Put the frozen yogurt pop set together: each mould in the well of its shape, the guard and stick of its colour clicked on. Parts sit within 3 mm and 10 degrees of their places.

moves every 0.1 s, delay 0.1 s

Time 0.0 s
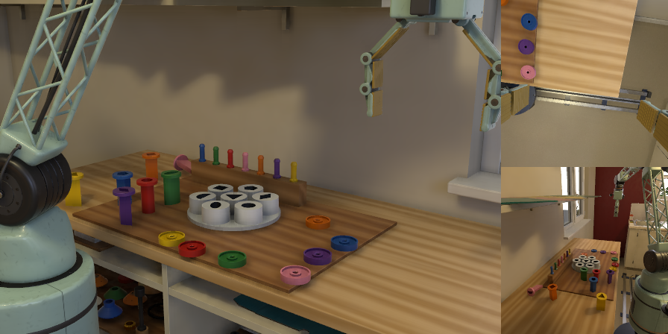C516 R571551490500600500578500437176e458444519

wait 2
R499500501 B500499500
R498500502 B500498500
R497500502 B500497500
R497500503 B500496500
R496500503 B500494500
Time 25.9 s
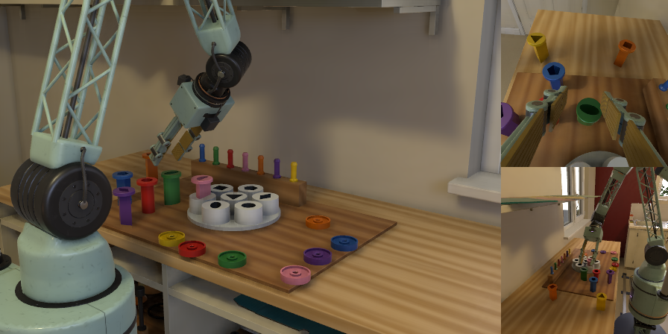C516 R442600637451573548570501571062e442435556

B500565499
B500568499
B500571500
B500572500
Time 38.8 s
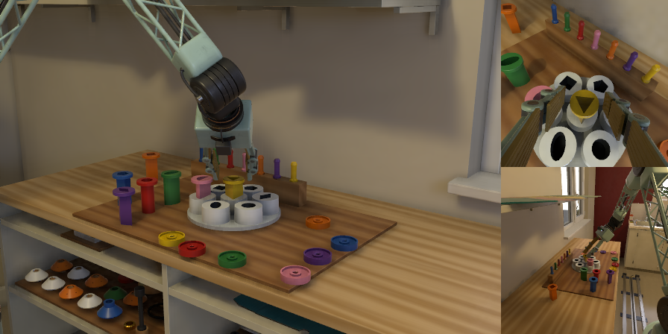C516 R488602611506572569600499493070e400460577

R469475494498488501500
R460484493497484501500
R455490491497482501500
R453496491497481501500
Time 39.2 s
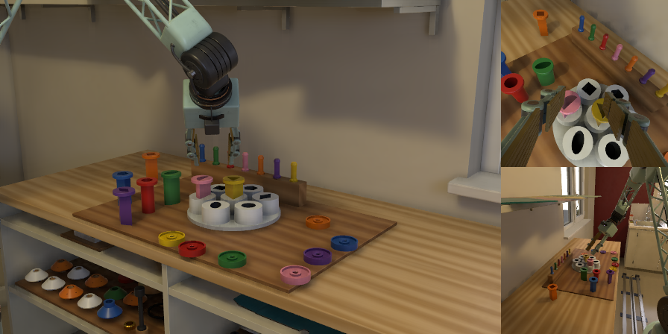C516 R473594608494575566599498511070e392454578

R452499491497481501500
R452502491496480501500
R451502491496480501500
R452504491496480501500
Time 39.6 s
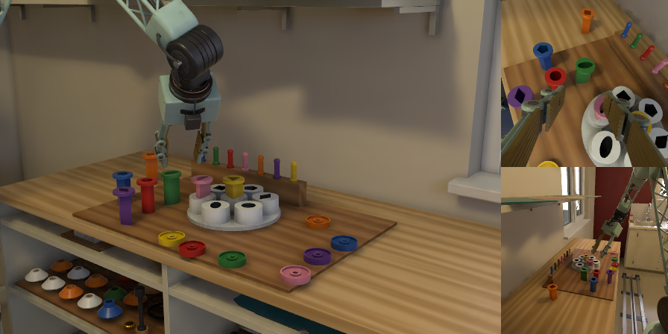C516 R453594604479578559593498536070e386450580

R452505491496480501500
R453507491496481501500
R453509492496482501500
R458512493496485500500
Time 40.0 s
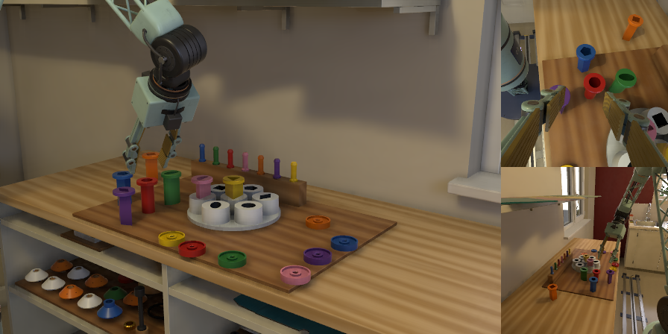C516 R434596600467581549582498558070e380446583

R466515494497489501500
R481516496
R492514498
R498509500499499501500
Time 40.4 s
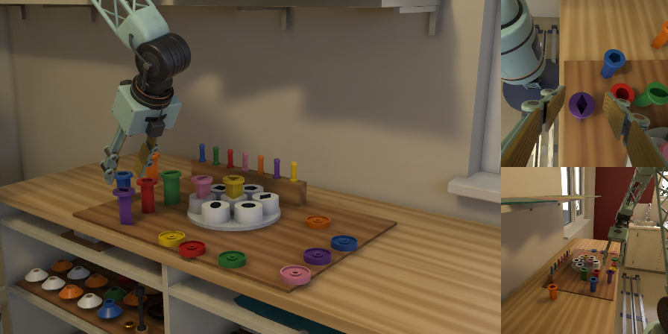C516 R425602599463582544576499565070e379446583

R499504500
hold
hold
R500507500
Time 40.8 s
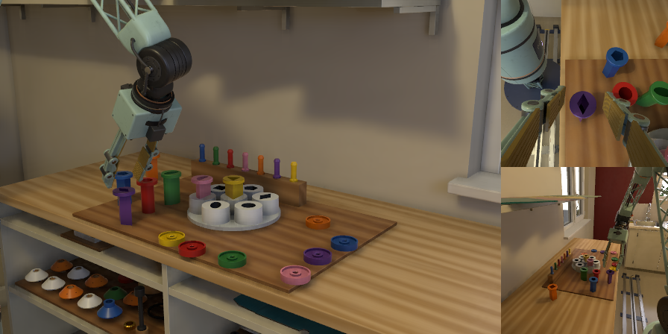C516 R425603599463582544576500565070e380446583

R500514500500499500500
R501518499
R501517499
R500514500
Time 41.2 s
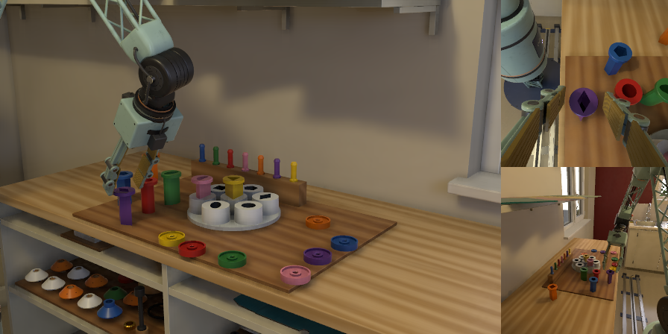C516 R425609599462582544575500566070e385449582

R500510500
R500504500
hold
R500500500
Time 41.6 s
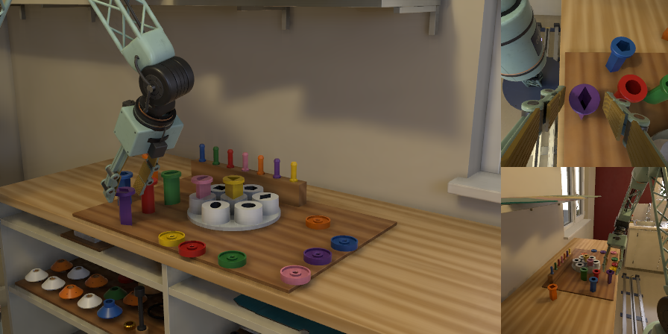C516 R425612599462582544575500566070e387450582

R500500500499500500470
hold
R500500500500500500500
hold
